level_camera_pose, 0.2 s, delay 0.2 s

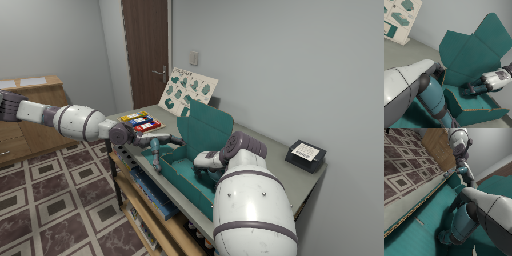R 86 487 486, 15 97 20, -76 -2 65, 41, tips 23 16 153, 21 101 154, 8 54 93. L -44 469 583, 64 44 -63, -71 5 -70, 119, tips 18 22 146, 29 -138 145, 7 -137 150. Base. Camera 509, 3 48 88, 100 -5 0
R521622371515597520424498565041t500500500i500500500m500500500 L489617396564544437429505430119t500500500i500500500m500500500 B500500500

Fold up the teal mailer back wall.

R522617369512597519427496568033t503507500i502498500 L490618396564544437428505431119t499489504i501503502m500509501
